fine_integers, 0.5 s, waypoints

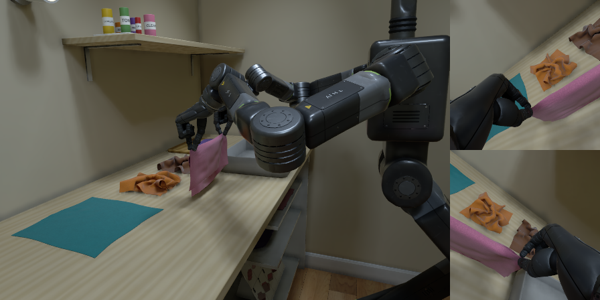R 538 -32 977, 9 4 -100, 100 -1 9, 0, tips 15 42 124, 17 57 125, 7 45 63, -10 43 56, -22 42 51. L 539 206 979, 9 -3 -100, -100 1 -9, 0, tips 15 -41 125, 16 -53 126, 6 -45 63, -10 -43 56, -22 -42 51. Base. Camera 101 1029 1191, 37 -90 -24, -93 -37 -2
53787,-3151,97737,22057,21845,1456,0,1457,4162,12393,1695,5672,12451,661,4494,6272,-1038,4291,5575,-2203,4216,5078,53880,20641,97888,-21796,22012,-1341,0,1523,-4089,12451,1627,-5327,12611,602,-4508,6307,-997,-4305,5584,-2181,-4168,5070,0,0,0

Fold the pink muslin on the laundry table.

53748,-2648,97757,22058,21854,1362,21,1798,6887,11058,2062,3253,11248,658,4464,6329,-1012,4246,5605,-2150,4152,5167,53857,21125,97802,-21853,22060,-1314,11,1910,-6942,11044,2304,-2158,10942,602,-4517,6308,-1012,-4272,5583,-2101,-4052,5166,-19,-1433,-3
